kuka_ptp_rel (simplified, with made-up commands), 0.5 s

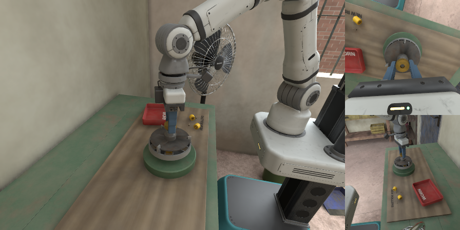R joints -36 25 94 0 60 -166, 503 322 140, 0 0 -100, -37 93 0, 36. Torso joints 397. Camera 416 734 413, 17 -85 -50, -98 -22 3

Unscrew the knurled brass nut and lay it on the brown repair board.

PTP_REL {A1 0.00, A2 -0.16, A3 0.27, A4 -0.14, A5 -0.17, A6 6.64}
GRIP(42.8)
